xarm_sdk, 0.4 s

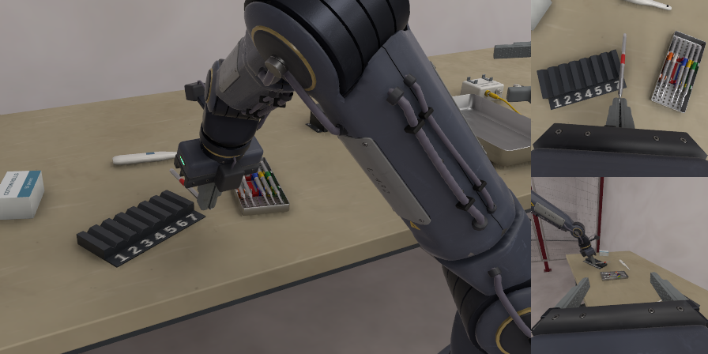R 382 -57 1091, 50 85 -13, 85 -47 25, 110. L 465 393 907, 41 7 -91, 15 -99 -1, 1. Camera -274 605 1349, 82 -34 -46, -37 -93 3
right.set_servo_cartesian([382.2, -56.9, 1091.0, 117.3, -73.9, 123.1])
right.set_gripper_position(850)
left.set_servo_cartesian([464.5, 393.1, 906.8, -179.2, -24.8, 8.4])
left.set_gripper_position(9)

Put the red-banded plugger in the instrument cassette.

right.set_servo_cartesian([382.6, -57.1, 1090.7, 117.0, -73.9, 123.4])
left.set_servo_cartesian([505.1, 309.3, 898.1, -179.9, -23.5, -5.4])
left.set_gripper_position(3)
